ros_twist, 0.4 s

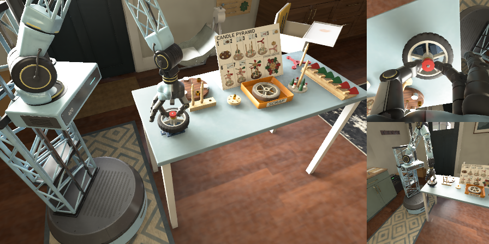R 531 110 113, -1 0 -100, -99 -17 1, 27, tips 0 -26 175, 30 95 176, 0 24 178, -30 94 176. Base. Camera 696 -635 803, -11 70 -70, 99 13 -3

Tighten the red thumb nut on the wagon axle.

twist: {linear: {x: -0.001, y: 0.001, z: -0.001}, angular: {x: 0.00, y: 0.00, z: 0.49}}
gripper: {position: 0.030}
thumb: {thumb_x: 0.000, thumb_y: -0.027, thumb_z: 0.008}
index: {index_x: 0.000, index_y: 0.000, index_z: 0.000}
middle: {middle_x: 0.000, middle_y: 0.040, middle_z: 0.012}
ring: {ring_x: 0.000, ring_y: 0.000, ring_z: 0.000}
cmd_vel: {linear: {x: 0.000, y: 0.000}, angular: {z: 0.000}}
